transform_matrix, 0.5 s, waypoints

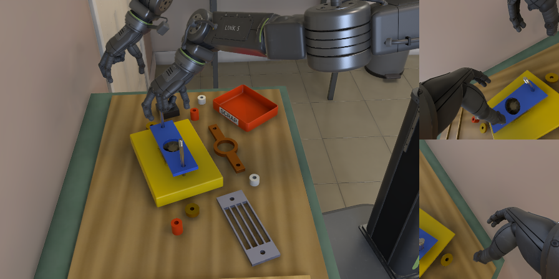R 697 -203 195, 0 0 -100, 99 13 0, 66, tips 13 0 104, 20 78 105, 5 78 105, -8 34 55, -18 33 50. L 619 -51 181, 0 0 -100, -99 -14 0, 72, tips 13 3 104, 20 -82 105, 5 -81 105, -8 -34 55, -18 -33 50. Base. Camera 699 706 757, -16 -73 -66, -97 24 -3
right matrix: -0.134 0.991 -0.001 0.697 0.991 0.134 0.001 -0.203 0.002 0.000 -1.000 0.195; gripper: 0.066; thumb: 0.013 0.000 0.104; index: 0.020 0.078 0.105; middle: 0.005 0.078 0.105; ring: -0.008 0.034 0.055; little: -0.018 0.033 0.050
left matrix: 0.137 -0.991 -0.003 0.619 -0.991 -0.137 0.000 -0.051 0.000 0.003 -1.000 0.181; gripper: 0.072; thumb: 0.013 0.003 0.104; index: 0.020 -0.082 0.105; middle: 0.005 -0.081 0.105; ring: -0.008 -0.034 0.055; little: -0.018 -0.033 0.050
base: 0.000 0.000 0.000

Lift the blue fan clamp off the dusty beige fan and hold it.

right middle: 0.005 0.079 0.105
left matrix: 0.137 -0.991 -0.004 0.620 -0.991 -0.137 0.000 -0.051 -0.001 0.003 -1.000 0.099; gripper: 0.071; thumb: 0.013 0.001 0.105; index: 0.020 -0.080 0.105; middle: 0.005 -0.080 0.105; little: -0.018 -0.033 0.049
